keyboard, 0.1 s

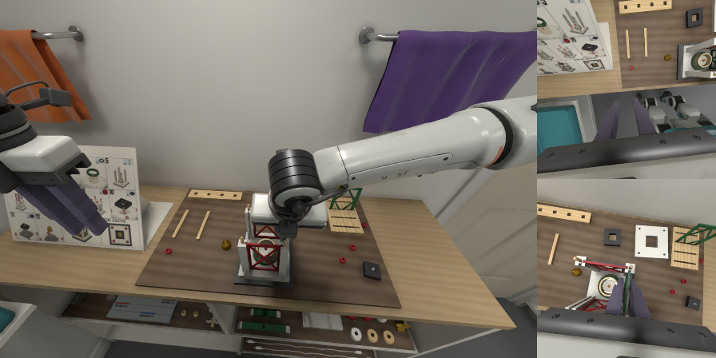R 39 399 274, 3 94 34, 100 0 -7, 14. L -322 280 203, 0 100 0, 100 0 -2, 31. Base. Head 4 40. Camera 1376, 0 64 76, 100 0 0

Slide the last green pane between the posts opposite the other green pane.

R> d1 r17 e1
